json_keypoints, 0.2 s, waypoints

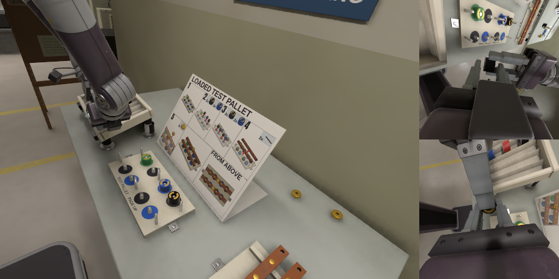R 444 -80 164, -1 69 -73, 100 1 -1, 32. L 443 -56 175, -1 -73 -69, 0 -69 73, 37. Base. Camera 343 -669 514, 54 62 -57, 80 -59 11
{"right": {"points": [445.3, -162.4, 250.6, 418.3, -80.0, 163.7, 470.2, -79.6, 163.4]}, "left": {"points": [443.9, 30.9, 257.7, 443.4, -75.8, 195.9, 443.1, -36.5, 154.4]}, "base": [0.0, 0.0, 0.000]}

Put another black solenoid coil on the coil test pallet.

{"right": {"points": [445.1, -162.4, 250.7, 434.1, -79.9, 163.6, 454.1, -79.8, 163.6]}, "left": {"points": [444.6, 31.3, 257.7, 443.8, -76.5, 197.1, 443.6, -35.2, 153.4]}, "base": [0.1, 0.1, 0.000]}
